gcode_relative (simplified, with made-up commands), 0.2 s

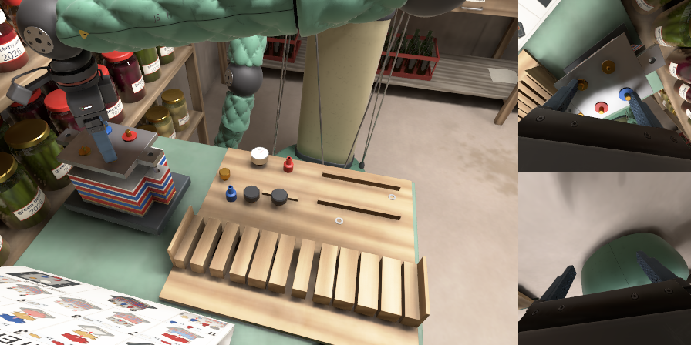R 267 -297 198, -36 34 -87, -87 -46 18, 110. L 783 -285 1016, 0 0 -100, -68 -73 0, 92. Base. Camera 1115 158 1441, -62 -25 -74, -37 93 -1

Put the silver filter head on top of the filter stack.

T2 G91 G1 X-0.5 Y0.4 Z-4.1 A-0.1 B0.8 C0.0 S81.9
